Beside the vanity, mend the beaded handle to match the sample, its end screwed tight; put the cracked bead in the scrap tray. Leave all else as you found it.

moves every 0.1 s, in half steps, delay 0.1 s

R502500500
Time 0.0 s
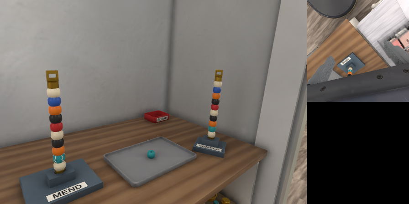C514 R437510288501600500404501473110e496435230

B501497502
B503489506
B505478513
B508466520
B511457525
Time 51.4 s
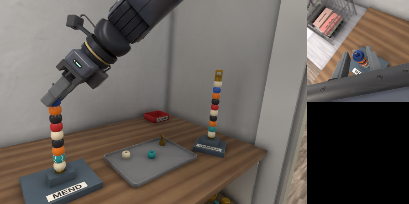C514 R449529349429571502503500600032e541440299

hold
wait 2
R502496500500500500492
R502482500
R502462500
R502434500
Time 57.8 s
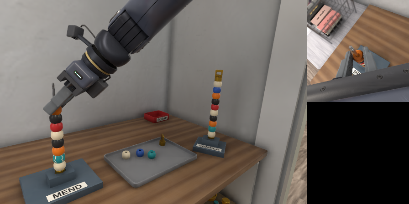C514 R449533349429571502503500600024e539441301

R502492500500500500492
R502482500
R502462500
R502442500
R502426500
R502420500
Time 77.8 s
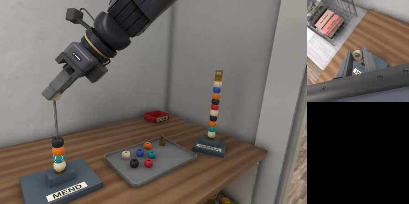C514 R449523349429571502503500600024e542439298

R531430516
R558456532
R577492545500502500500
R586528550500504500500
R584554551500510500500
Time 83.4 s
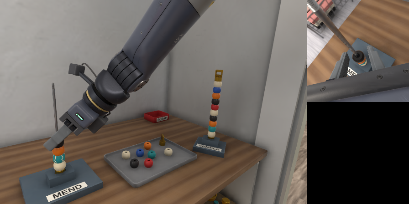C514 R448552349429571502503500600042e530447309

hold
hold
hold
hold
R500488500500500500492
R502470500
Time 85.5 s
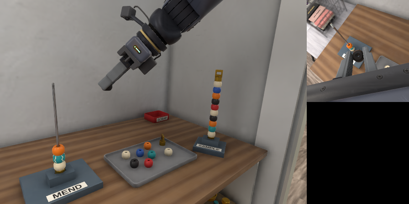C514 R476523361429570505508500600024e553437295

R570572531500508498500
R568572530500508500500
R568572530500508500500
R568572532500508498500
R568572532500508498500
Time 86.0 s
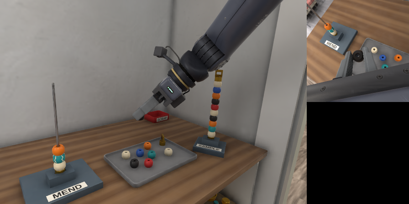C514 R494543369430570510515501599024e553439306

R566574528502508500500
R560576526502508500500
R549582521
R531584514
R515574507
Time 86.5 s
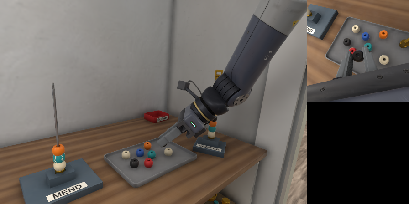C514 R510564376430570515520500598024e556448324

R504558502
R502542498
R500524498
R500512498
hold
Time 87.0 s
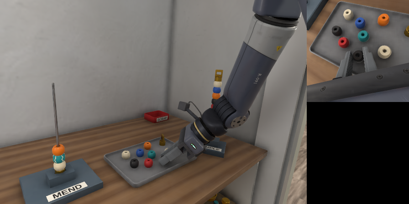C514 R510577376430570515521500598024e555456336

hold
R500502500500500500511
hold
hold
hold
R502496498
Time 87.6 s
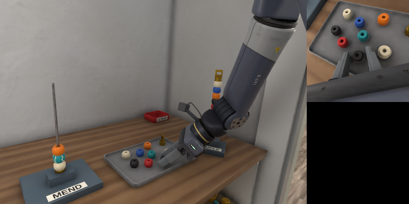C514 R510577376430570515521500598035e555457337

R502480498
R498462496500500500507
R483442489
R462432476500496500500
R435444460500492500500
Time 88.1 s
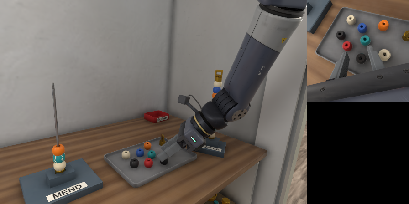C514 R509570375430570515521500598042e555452331

R414470450498490500500
R406484444500490500500
R404484440500490500500
R406484442500488500500
R408484444500488502500
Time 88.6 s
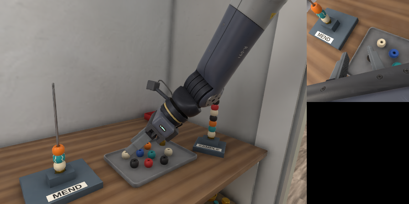C514 R489561364430571509513500599042e545446318

R410484448500488502500
R417486455500490502500
R428490469
R441494480
R443496490
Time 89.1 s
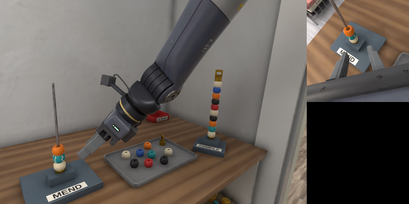C514 R465558350429571503503500600042e535446312

R446496496
R454496499
R462498501
R480498501
R496498500500498500500
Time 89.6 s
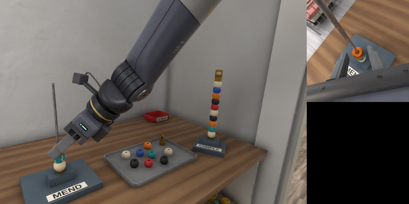C514 R450557349429571503504500600042e528448311

hold
hold
R502500500500500500475
hold
hold
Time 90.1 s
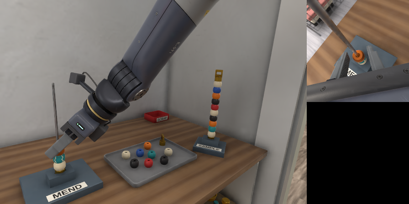C514 R449557349429571502503500600040e528449311

hold
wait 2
R502496500500500500492
R502484500
R502466500
R502440500
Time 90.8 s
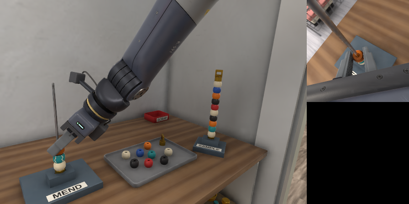C514 R449556349429571502503500600024e529448311

R502418500
R502408500
R502408500
R502408500
R502406500
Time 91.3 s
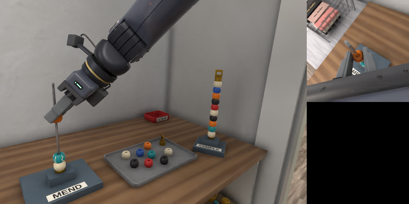C514 R449535349429571502503500600024e538441302

R502406500
R506410502
R531430512
R558454526
R577490537
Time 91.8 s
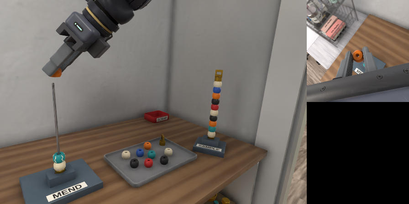C514 R451512350430571502503500600024e548437293

R585522540500502500500
R583546541500510500500
R581556541500516500500
R579560541500518500500
R577562541500518500500
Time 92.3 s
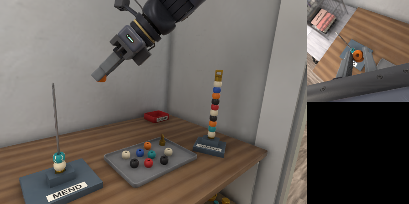C514 R473518360429570506509500600024e554436293

R577562539500516498500
R579566541500516498500
R577564539500516500500
R577564539500516500500
R579562539500516498500
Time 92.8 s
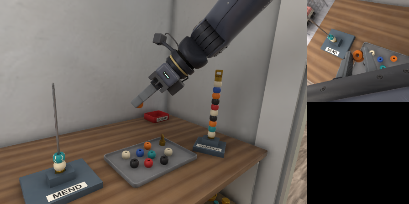C514 R493535371431570517524501597024e555438301

R579562539500516498500
R577562539502516500500
R575564537500516500500
R569564536500516498500
R558566530500514498500
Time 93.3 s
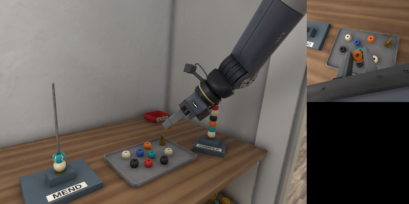C514 R512551380434570526537500593024e559443316

R541574519500508500500
R525578512
R510568505
R502552500
R500534498
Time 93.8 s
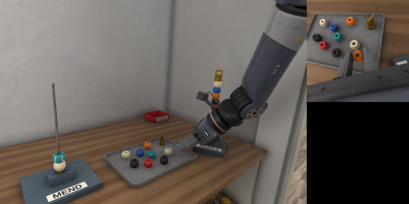C514 R524572386436570531544501590024e562453333

R500518498
hold
hold
R500500498500502500511
hold
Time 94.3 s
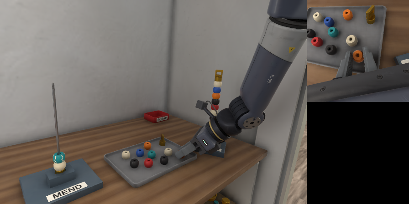C514 R524577386436570531544500590024e562456337

R500500500
hold
R500496498
R500484498
R500466498500498500507
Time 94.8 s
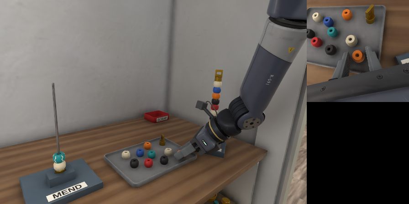C514 R524577386436570532545500589035e562456337

R489446493
R477434484500498500500
R450452467500490500500
R427478453500484500500
R412494446500480500500
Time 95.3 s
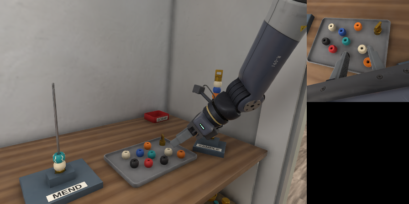C514 R518564383435570529541500591042e559448326

R410494442500480500500
R410494442500482500500
R410494442500482502500
R408494442500480502500
R410494442500480500500
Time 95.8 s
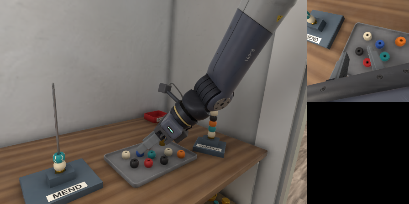C514 R494563368431571518525500597042e548447320

R412494442500482500500
R412494442500482502500
R421496451500482502500
R429496461500484500500
R440496472498490500500
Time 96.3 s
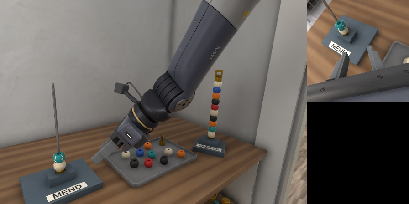C514 R469562353429571505507500600042e536447315

R445496484
R445498494
R448498497
R456498499
R466498500
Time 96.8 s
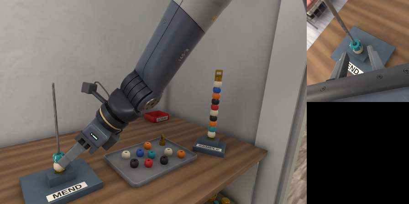C514 R453562349429571502503501600042e528450314

R482498501
hold
hold
hold
hold
R502498500500500500475
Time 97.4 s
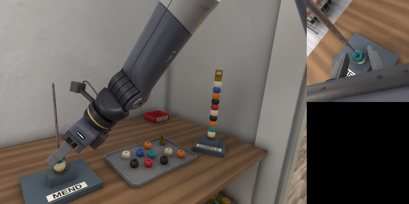C514 R449562349429571502503500600042e525451314

hold
hold
hold
hold
hold
R502496498500500502492
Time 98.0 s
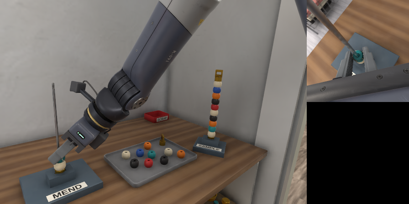C514 R449562349429571502503500600024e526451314

R502482498
R502462500
R502434500
R502410500
R502398500
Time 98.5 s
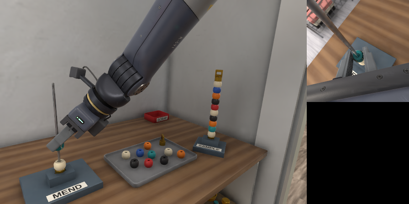C514 R448554349429570502503500600024e530447310

R502398500
R502398500
R502396500
R502398500
R504402506500500500500
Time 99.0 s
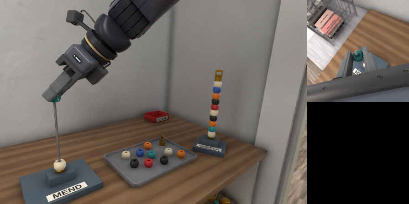C514 R449524349429570502503500600024e542439298

R516422529
R528450558
R535484578
R538510582500502500500
R537520576502510498500
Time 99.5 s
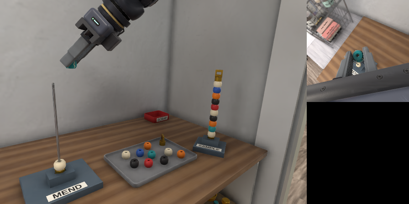C514 R455510362429570502503500600024e546438298

R535520570504520498500
R537524580504528498500
R544530591502530498500
R546532595502528498500
R548532595504528498500
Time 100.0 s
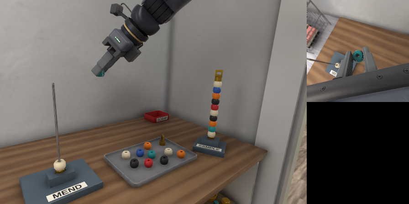C514 R464516382432572516521499598024e545441306

R549532597504528498500
R549532597504528498500
R549532597504530496500
R550532595504530496500
R550532595504528498500
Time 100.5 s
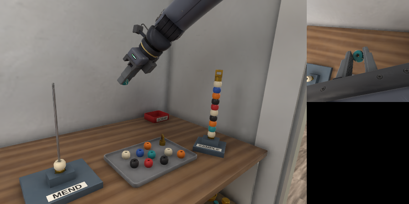C514 R478526411442573536548495587024e544446318

R548530593504528498500
R548530593504528498500
R548530593504528498500
R550532595502528498500
R550530593504528498500
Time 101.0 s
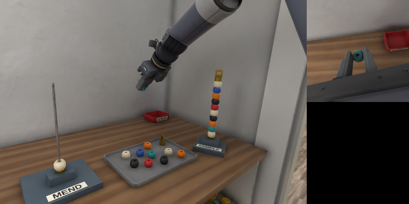C514 R492536437455573551569492572024e544455332

R550530593504528498500
R550530593504530498500
R548530587504528498500
R546528581504528498500
R535526568504526498500
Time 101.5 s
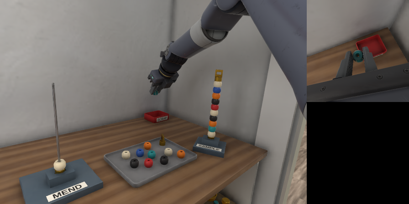C514 R505545461472573563585489552024e543470347

R524528555502520498500
R516542553502512498500
R510556555
R503552542
R498534524
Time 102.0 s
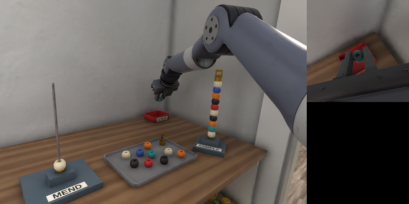C514 R510557477481572567591486540024e542488358

R497514508
hold
hold
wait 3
R500496496
hold
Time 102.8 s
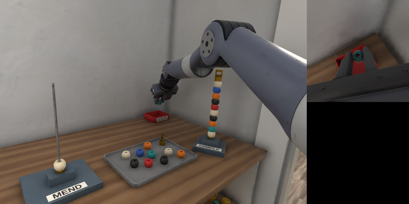C514 R510560480481572567590486540024e541495361

hold
hold
R496510496
R492524495
R490544495
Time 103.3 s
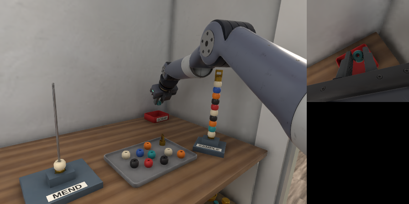C514 R509561479481572567590486540024e541495361

R494556494
R496556496
R500548498
R500534498
R502522498
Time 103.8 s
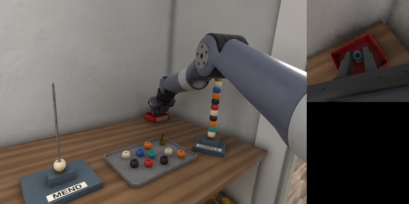C514 R507575478481572567590486540024e540501363

R500510498
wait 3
R500502498
R502504498
hold
hold
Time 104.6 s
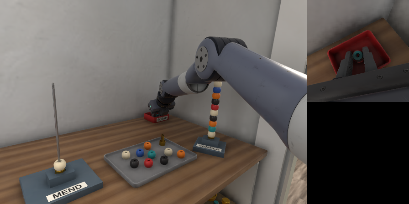C514 R507577478481572567590486540024e539503363

R500502498
R500500498498500500510
R500500498500500500508
hold
hold
hold
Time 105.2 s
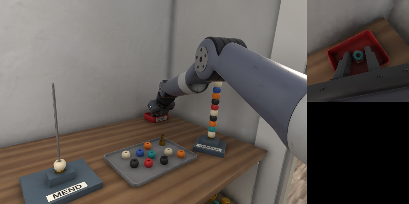C514 R507577478481572567591486540032e539503363

hold
R502482496
R503462492
R501438482
R496428468498498500503
R483438449498488502500
R471460432498478504500
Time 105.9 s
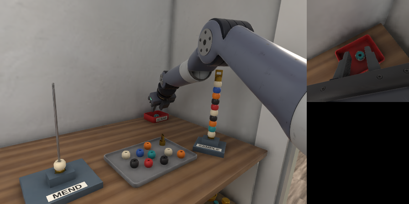C514 R507566475480572567590487541033e540492359

R462472414496474506500
R457474403496472506500
R455474399496470506500
R455476397494470506500
R457476395494470506500
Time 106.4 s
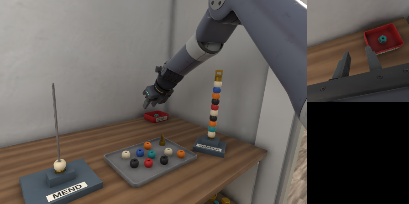C514 R497558452462572558579492561035e541472348

R459478393496468506500
R469484392497466508500
R481492389495464508500
R497500388496466504500
R511510389498470502500
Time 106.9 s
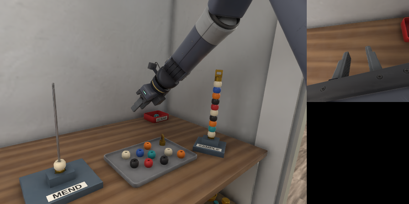C514 R488553426445571544560498580035e543459336

R527520392498470500500
R539526399498470500500
R546530405500470500500
R548534411500472500500
R539542429498478500500
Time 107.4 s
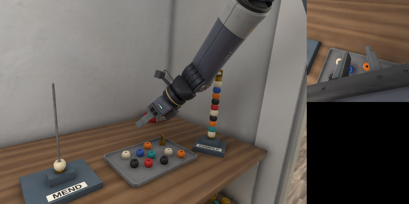C514 R493558398434571526536500593035e549452329

R529546448498482500500
R516546471
R509538487
R504522496
hold
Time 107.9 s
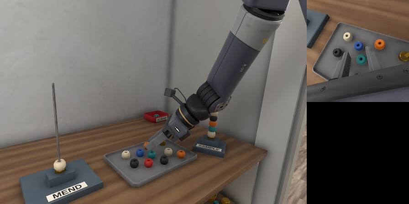C514 R501570383431570515521500598035e551454333

R500500500
hold
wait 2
R502510500
R502522500
R502526500
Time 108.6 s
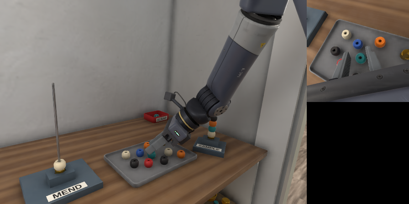C514 R501572383431571515521500598035e550456335

R502524500
R502516500
hold
hold
R500498498500500500482
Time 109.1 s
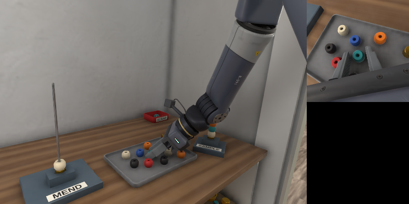C514 R501577383431571515521500598035e550459338

hold
hold
hold
R502496500
R502484500500500500492
R500466498
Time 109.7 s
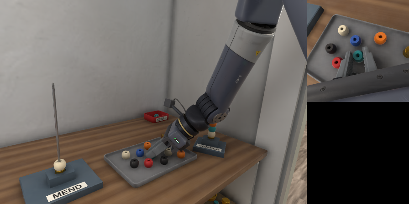C514 R501576383431571515521500598024e550459338

R491440493
R481418485500498500500
R464412474500494500500
R452416465500492500500
R443420462500492500500
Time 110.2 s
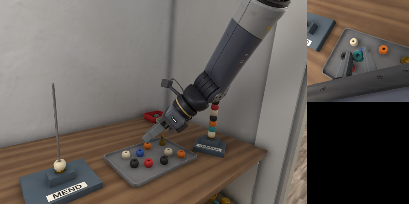C514 R497560380431571513519500598023e550449325

R443420460500492502500
R443422460500492502500
R443420460500492502500
R441420460500492500500
R443420460500492500500
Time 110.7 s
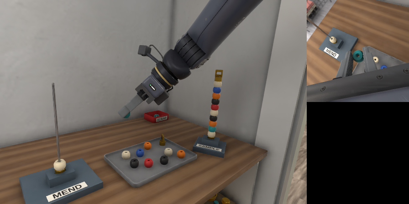C514 R481538370430571509512500599023e549441307

R443420462500490502500
R443422460500490502500
R437430456500492500500
R431442453500494500500
R425462451
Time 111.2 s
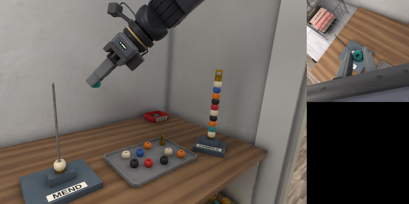C514 R465518359430571503504500600023e550437296

R429482453
R448500465
R473512482
R491510493
R500504498
